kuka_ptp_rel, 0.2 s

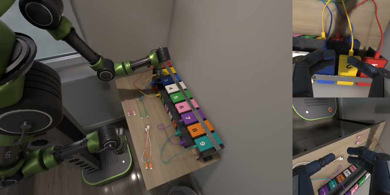R joints -3 -46 135 -8 -79 -78, 231 -157 120, 24 53 -81, 0 84 54, 25, tips 0 -22 129, 12 20 130, -12 20 131. L joints -10 19 88 -42 -107 -92, 579 206 169, 4 0 -100, 0 100 0, 25, tips 0 22 129, 12 -21 130, -12 -21 131. Torso joints 728. Base. Camera 254 -455 910, 20 54 -82, 94 -33 1

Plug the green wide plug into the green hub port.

R: PTP_REL {A1 -0.21, A2 -0.01, A3 0.02, A4 -0.06, A5 -0.03, A6 0.21}
R: GRIP(24.7)
L: PTP_REL {A1 -2.98, A2 1.42, A3 -2.51, A4 0.09, A5 -2.04, A6 2.12}
L: GRIP(25.2)
